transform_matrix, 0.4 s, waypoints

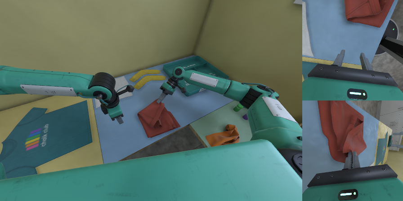R 511 -116 71, -40 62 -68, -37 57 73, 3. L 392 113 143, 0 0 -100, -95 -32 0, 50. Base. Head -8 52. Camera 130 -11 586, 61 -8 -79, -14 -99 0
right matrix: -0.840 -0.371 -0.396 0.511 -0.543 0.571 0.616 -0.116 -0.002 0.732 -0.681 0.071; gripper: 0.003
left matrix: 0.324 -0.946 0.002 0.392 -0.946 -0.324 -0.004 0.113 0.004 -0.001 -1.000 0.143; gripper: 0.050
base: 0.000 0.000 0.000
head: -0.138 0.907

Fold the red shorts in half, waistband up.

right matrix: -0.908 -0.288 -0.305 0.481 -0.419 0.612 0.671 -0.127 -0.007 0.737 -0.676 0.075; gripper: 0.006
left matrix: 0.324 -0.946 0.002 0.391 -0.946 -0.324 -0.003 0.113 0.004 -0.001 -1.000 0.143; gripper: 0.051
